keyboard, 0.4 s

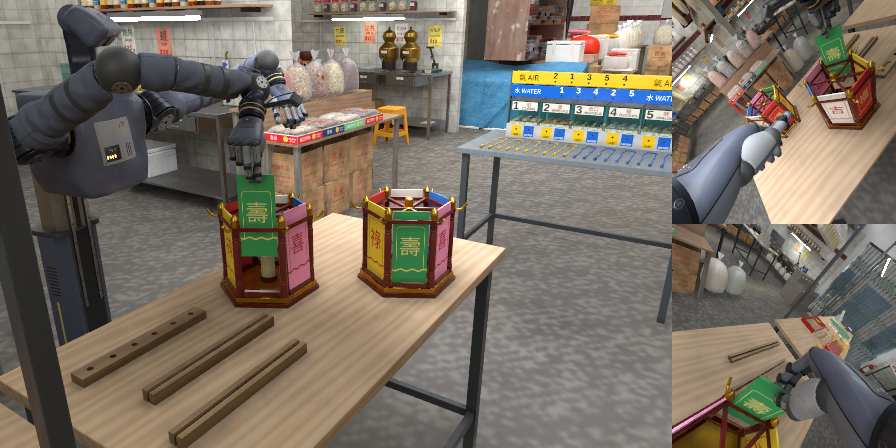R -187 325 1221, 0 99 -12, -7 -12 -99, 0, tips 15 39 124, 24 53 126, 6 53 125, -10 42 56, -22 42 51. L -158 301 1656, 0 100 0, -61 0 79, 0, tips 64 -96 80, 22 -63 93, 5 -64 98, -12 -60 93, -30 -54 80. Base. Camera 652, 0 34 94, 100 1 0

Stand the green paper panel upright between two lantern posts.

R> f62
